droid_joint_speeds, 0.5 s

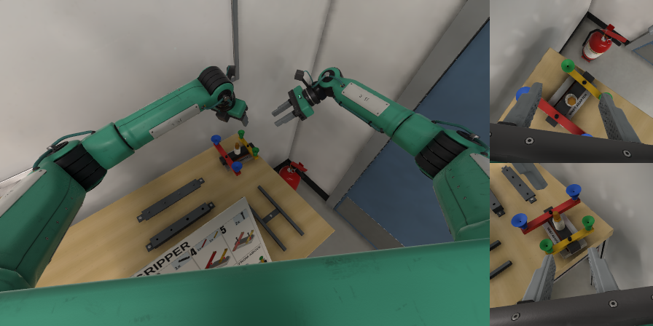R joints 59 37 -65 65 -65 69 -80, 703 -184 179, -1 77 -64, 100 3 1, 41. L joints 63 14 -69 83 -130 77 29, 690 -32 203, 35 -23 -91, -55 -84 0, 70. Torso joints 802. Base. Camera 129 -9 742, 57 -6 -82, -10 -99 0

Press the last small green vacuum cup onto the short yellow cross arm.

[0.00, 0.00, 0.00, 0.01, 0.00, -0.01, 0.01, 0.63, 0.00, 0.01, 0.00, 0.03, 0.00, 0.01, 0.01, 0.36, 0.000, 0.000, 0.000, 0.000]
